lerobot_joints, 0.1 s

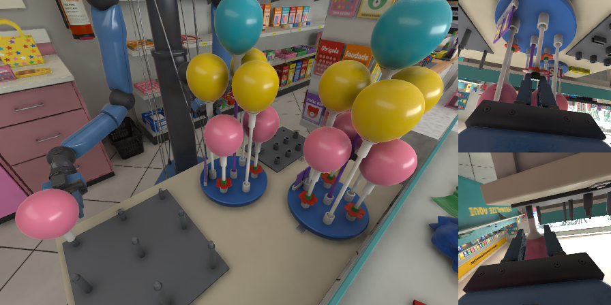R joints 41 2 81 78 -50 -87, 570 -418 827, 96 16 -23, -16 99 0, 38. L joints -43 -1 124 -43 -93 49, 474 61 943, 71 27 -65, -35 94 0, 16. Torso joints 646. Base. Camera 1042 -146 1314, -73 30 -62, 37 93 1
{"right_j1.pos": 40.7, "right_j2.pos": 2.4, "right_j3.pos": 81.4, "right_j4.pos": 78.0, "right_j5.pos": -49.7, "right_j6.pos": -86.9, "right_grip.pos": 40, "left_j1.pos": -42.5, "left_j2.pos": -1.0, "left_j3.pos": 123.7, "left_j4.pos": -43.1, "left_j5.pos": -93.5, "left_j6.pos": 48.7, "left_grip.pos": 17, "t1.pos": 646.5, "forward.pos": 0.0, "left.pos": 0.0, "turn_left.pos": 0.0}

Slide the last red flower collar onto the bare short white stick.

{"right_j1.pos": 41.3, "right_j2.pos": 3.5, "right_j3.pos": 80.0, "right_j4.pos": 78.1, "right_j5.pos": -50.7, "right_j6.pos": -87.3, "right_grip.pos": 40, "left_j1.pos": -42.5, "left_j2.pos": -1.1, "left_j3.pos": 123.8, "left_j4.pos": -43.1, "left_j5.pos": -93.5, "left_j6.pos": 48.7, "left_grip.pos": 0, "t1.pos": 646.5, "forward.pos": 0.1, "left.pos": 0.1, "turn_left.pos": 0.0}
